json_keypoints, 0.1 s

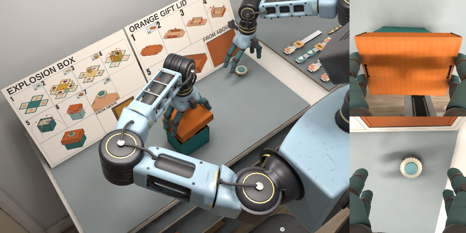R 570 -203 923, -1 6 -100, 0 -100 -6, 112, tips 19 -65 131, 19 64 131, -19 64 131, -19 -65 131. L 448 135 981, -1 -5 -100, 6 -100 5, 112, tips 19 71 128, 19 -71 128, -19 -70 128, -19 71 128. Base. Camera -110 489 1870, 53 -29 -80, -57 -82 -8
{"right": {"points": [571.5, -210.1, 1042.5, 570.0, -137.1, 926.7, 569.9, -268.6, 918.8], "thumb": [18.9, -64.6, 131.3], "index": [18.6, 64.4, 131.2], "middle": [-18.6, 64.4, 131.2], "ring": [-18.6, -64.9, 131.1]}, "left": {"points": [449.8, 140.9, 1101.0, 452.0, 69.2, 984.5, 444.5, 200.5, 977.9], "thumb": [18.5, 71.0, 127.8], "index": [18.6, -70.7, 128.2], "middle": [-18.6, -70.5, 128.2], "ring": [-18.6, 71.5, 127.7]}, "base": [0.0, 0.0, 0.000]}

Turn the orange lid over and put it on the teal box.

{"right": {"points": [572.8, -206.1, 1032.9, 572.8, -140.1, 913.0, 572.7, -271.8, 912.8], "index": [18.6, 65.1, 131.3], "middle": [-18.6, 64.5, 131.2], "ring": [-18.6, -64.7, 131.1]}, "left": {"points": [449.2, 140.1, 1097.5, 450.0, 73.4, 978.3, 447.9, 204.0, 976.7], "thumb": [18.5, 65.2, 130.4], "index": [18.6, -61.6, 132.2], "middle": [-18.6, -63.6, 131.0], "ring": [-18.6, 66.4, 129.8]}}
